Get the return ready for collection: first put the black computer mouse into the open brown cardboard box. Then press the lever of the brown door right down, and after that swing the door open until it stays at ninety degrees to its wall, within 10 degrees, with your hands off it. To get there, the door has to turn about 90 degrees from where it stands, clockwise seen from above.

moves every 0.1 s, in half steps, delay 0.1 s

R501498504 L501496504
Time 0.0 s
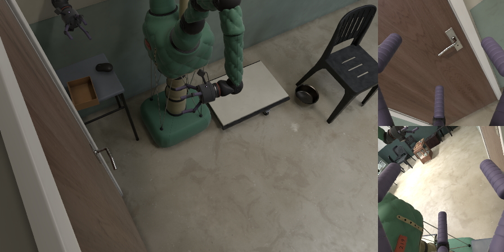C562 R385759506559507420419500441102e398692591 L503747408405507470470508595102e544667467

R501504506509504503500
R502516510519512507500
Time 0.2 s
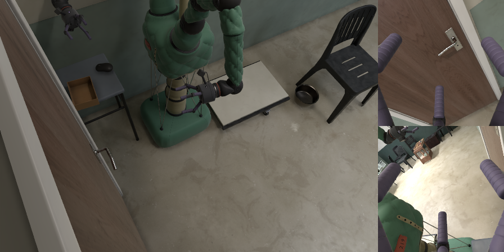C562 R385759506559507420419501441102e398692591 L503746408405507470470508595102e544667467

R502526514530518511500
R501534516537522514500
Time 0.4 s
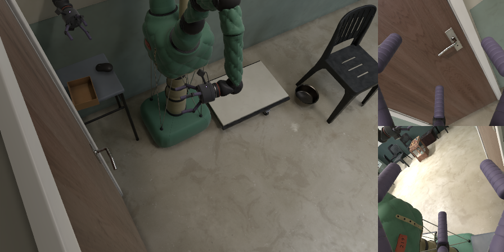C562 R385761507556514418417503444102e400690592 L503746408405507470470508595102e543667467

R501536518539524515500
R499538518540524517500
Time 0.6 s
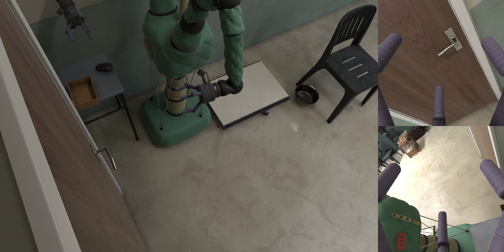C562 R385764508549525417413505450102e403686594 L503746408405507470470508595102e543667467

R499538518538522520500
R500538520538522520500
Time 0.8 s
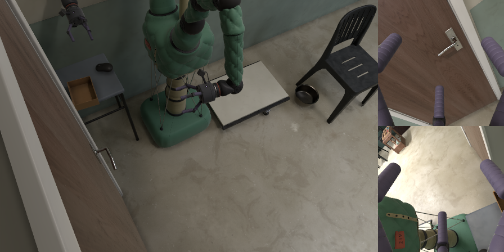C562 R385768509542537417410506457102e406682596 L503746408405507470470508595102e544667467

R500540522538522522500
R500542522538522522500
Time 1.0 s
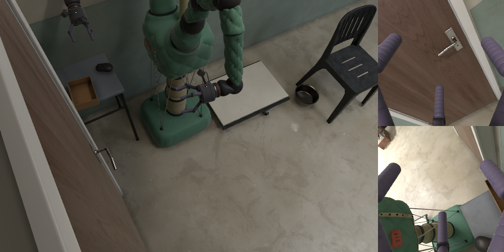C562 R385771511534548419407505463102e410679597 L503746408405507470470508595102e543667467

R500542522537522524500
R500544524535522524500
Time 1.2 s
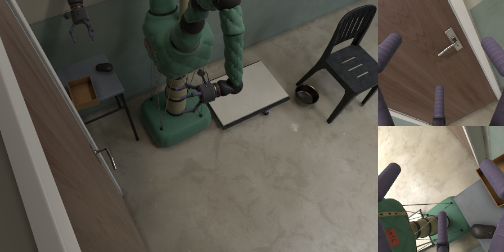C562 R385775513526559423405502470102e413676598 L503746408405507470470508595102e543667467

R500546524535522524500
R501548526535520526500
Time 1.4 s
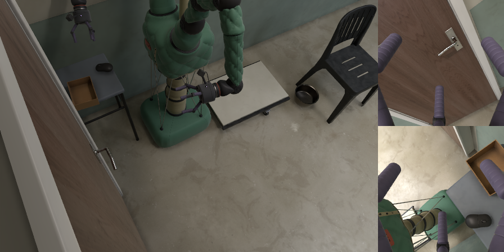C562 R385779514516568428403498476102e417673599 L503746408405507470470508595102e543667467

R501548526535520526500
R501550528534520529500
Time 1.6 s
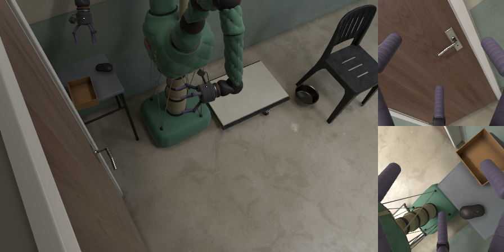C562 R385784516507575435402493482102e419672598 L503746408405507470470508595102e543667467

R499554531532520531500
R500556533532518531500
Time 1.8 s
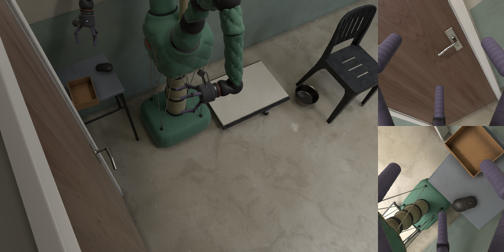C562 R385788518496582442402486486102e421671597 L503746408405507470470508595102e543667467

R500560535532518533500
R502562534530516533500
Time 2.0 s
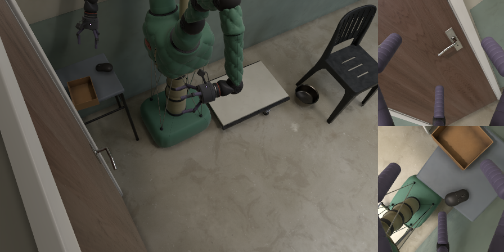C562 R385793521486586450403478490102e421671596 L503746408405507470470508595102e543667467

R502568536531516535500
R503572540529516536500
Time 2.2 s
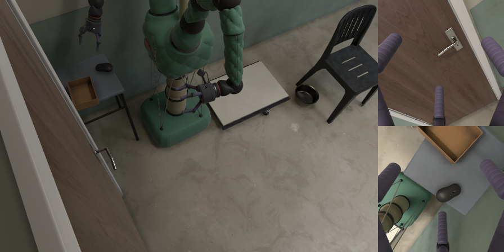C562 R384799524475588459405469492102e420671592 L503746408405507470470508595102e543667467

R503580542529514538500
R504586546527514538500
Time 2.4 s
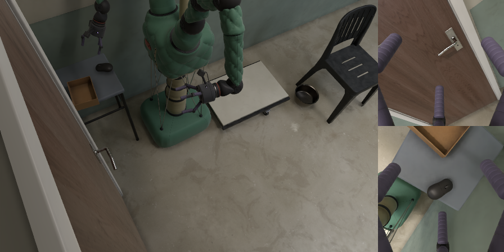C562 R384805527464588468408460494102e419674588 L503746408405507470470508595102e543667467

R505596550525514538500
R505606554523516539500e456618424
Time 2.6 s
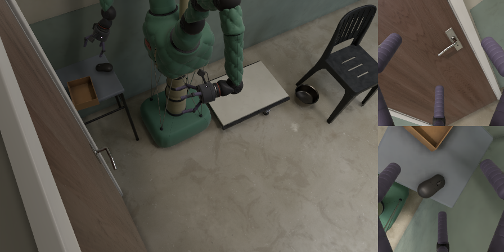C562 R384813530453585476413451494102e416680583 L503746408405507470470508595102e543667467

R508616557520516535500e451638429 Le500502498
R508620559518516531500e451650442
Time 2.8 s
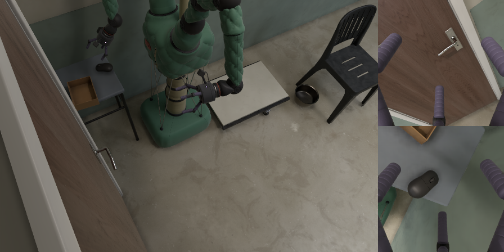C562 R385822535443581484419442494102e413689577 L503746408405507470470508595102e543667467

R510616557512516524500
R511606553509516515500
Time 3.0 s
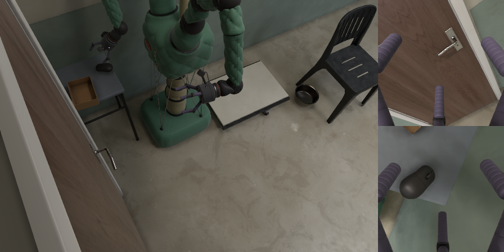C562 R385832539436576490424435494102e409701572 L503747408405507470470508595102e543667467

R509578539505514507500
R507544525
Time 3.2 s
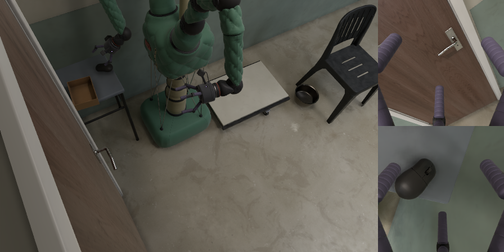C562 R386841543432573495427432496102e406713569 L503746408405507470470508595102e543667467

hold
hold
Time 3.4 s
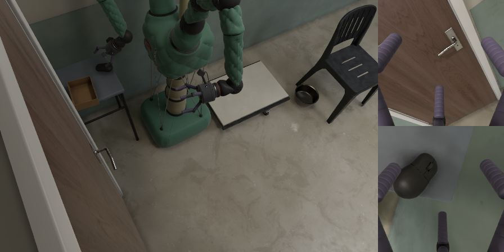C562 R386845545432573497427432498102e405719569 L503746408405507470470508595102e543667467

hold
hold
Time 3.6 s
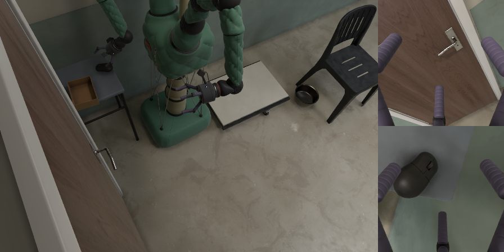C562 R386845545432573498427432498102e405719569 L503746408405507470470508595102e543667467

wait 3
R501496504
hold
hold
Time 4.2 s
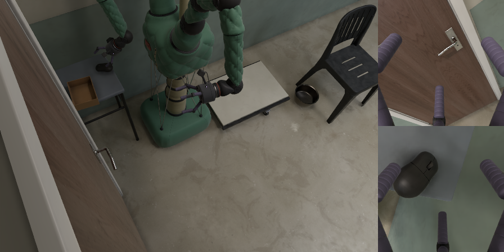C562 R386845545432573498427432498102e404719569 L503746408405507470470508595102e543667467

hold
R492532501
R486566500
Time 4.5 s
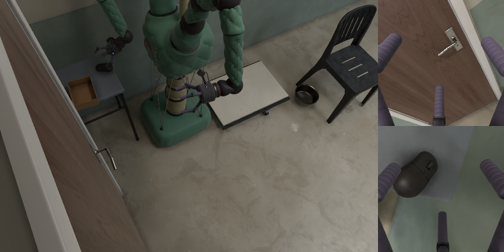C562 R386845546432573498427432498102e404719569 L503746408405507470470508595102e543667467

R482586501
R482582501500500500500
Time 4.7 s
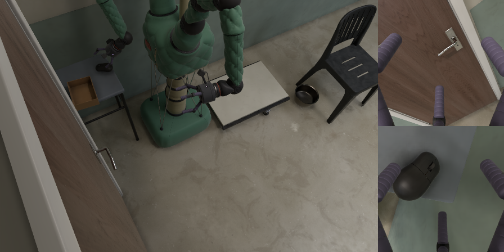C562 R385850545432573498427432498102e403724569 L504746408405507470470508595102e543667467

R486568502
R490554502
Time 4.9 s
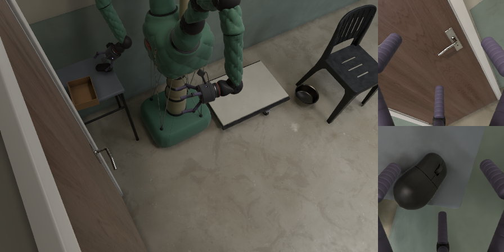C562 R383857545432573498427432498102e402732569 L503746408405507470470508595102e543667467

R494532501500500500500
hold
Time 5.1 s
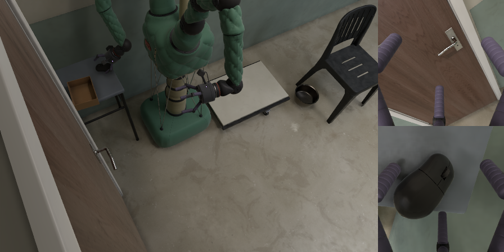C562 R382863545432573498427432498102e401737570 L503746408405507470470508595102e543667467

hold
hold
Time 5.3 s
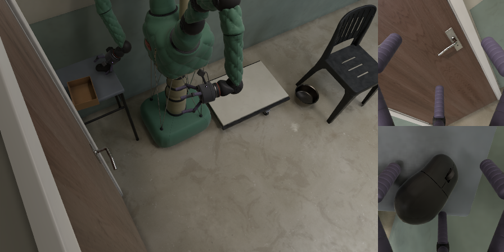C562 R382865545432573498427432498102e401739570 L503746408405507470470508595102e543667467

hold
R500498502500500500460
R500498502500500500460
R500498502500500500460
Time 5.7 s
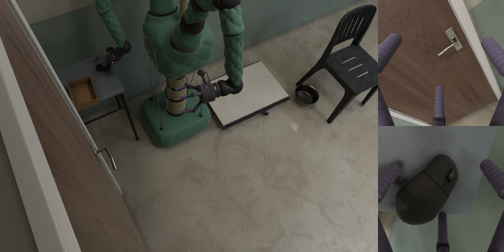C562 R382865545432573498427432498102e401739570 L503746408405507470470508595102e543667467

hold
R500498502500500500460
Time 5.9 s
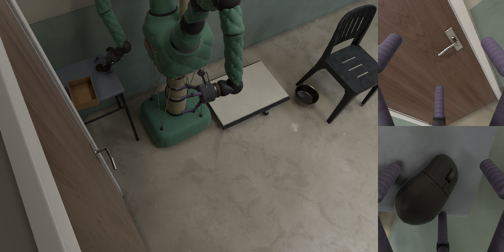C562 R382865545432573498427432497100e401739570 L503746408405507470470508595102e543667467

R500498502500500500460
R500498502500500500460
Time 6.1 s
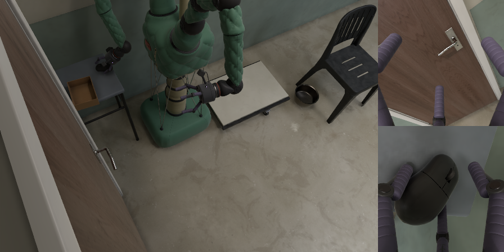C562 R382865545432573498427432497073e401739570 L503746408405507470470508595102e543667467

R500498502500500500460
R500498502500500500460
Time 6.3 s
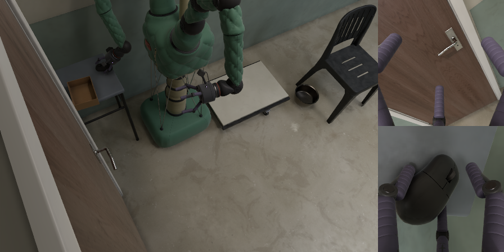C562 R382865545432573499427432497072e401739570 L503746408405507470470508595102e543667467

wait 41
R500480500
R497450496
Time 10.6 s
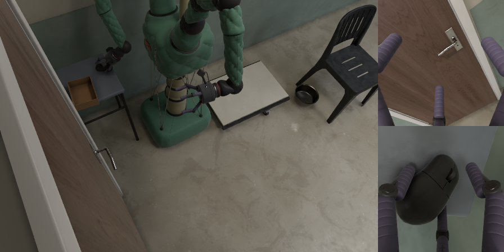C562 R382865545432573499427432497072e401739569 L503746408405507470470508595102e543667467

R494414487498494500500
R490388479500488498500
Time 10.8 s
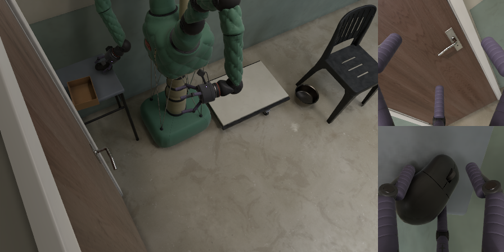C562 R381860545432573498427432497072e401736569 L503746408405507470470508595102e543667467

R483382462499482496500
R473390440499480496500
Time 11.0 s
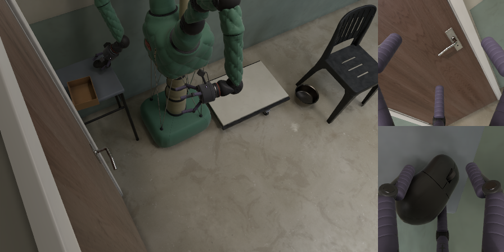C562 R381851542433574496427432494072e402727569 L503746408405507470470508595102e543667467

R462416413499478496500
R455450392499478496500
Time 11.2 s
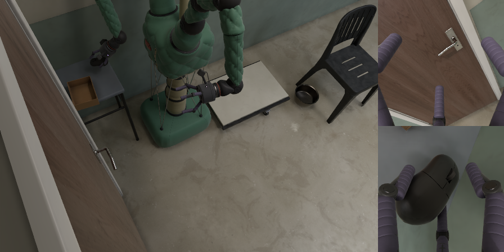C562 R378842537434574491426433490072e404717569 L504746408405507470470508595102e543667467

R448478381499478496500
R447498375499478496500
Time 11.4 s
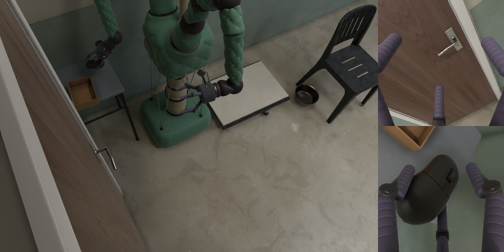C562 R374838527435575487426434485072e405711566 L503746408405507470470508595102e543667467

R447506375499478496500
R447512375499476496500
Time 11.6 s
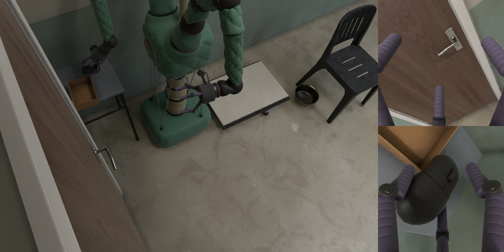C562 R370839516437576484426435480072e405711561 L503747408405507470470508595102e543667467

R450518381499478496500
R454522390499478496500
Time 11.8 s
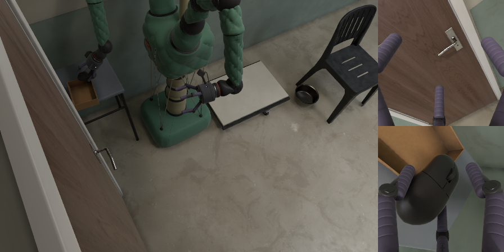C562 R365840506439577480427436475072e405713557 L503746408405507470470508595102e543667467

R465520417500484498500
R479510451
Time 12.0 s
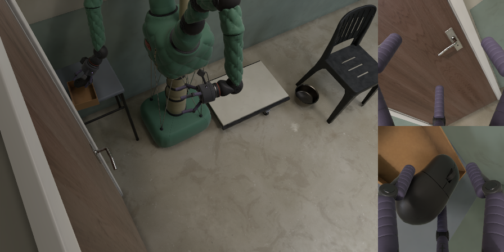C562 R362842496442578477428437471072e404717552 L503747408405507470470508595102e543667467

hold
hold
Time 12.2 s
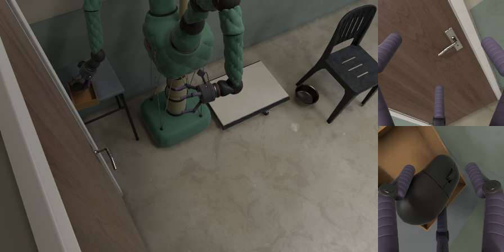C562 R360843492442578475429437469072e404719549 L503747408405507470470508595102e543667467

hold
hold
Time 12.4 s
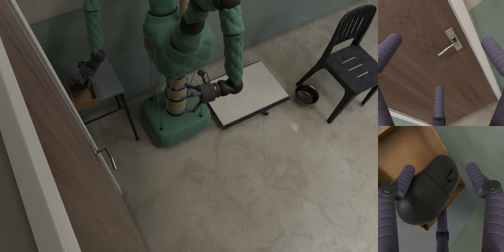C562 R360843492442578475429437469072e404720549 L503746408405507470470508595102e543667467

hold
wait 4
R492524501
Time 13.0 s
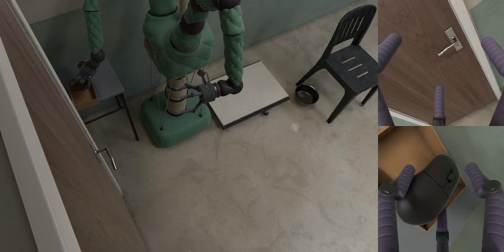C562 R360843492442578475429437469072e404720549 L503746408405507470470508595102e543667467

R487550498
R487572498500498500500
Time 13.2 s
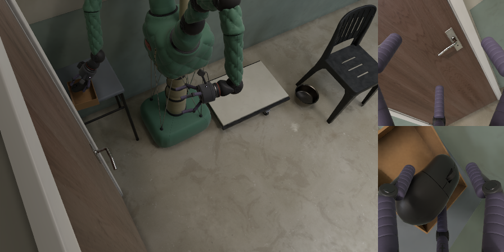C562 R359845491442578475429437469072e404721549 L504746408405507470470508595102e543667467

R494576499
R498566502
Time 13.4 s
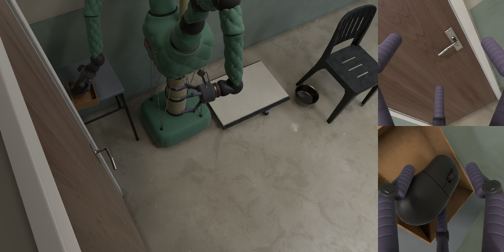C562 R358852491442578475429437469072e403727548 L503747408405507470470508595102e543667467

R503556504
R503542504
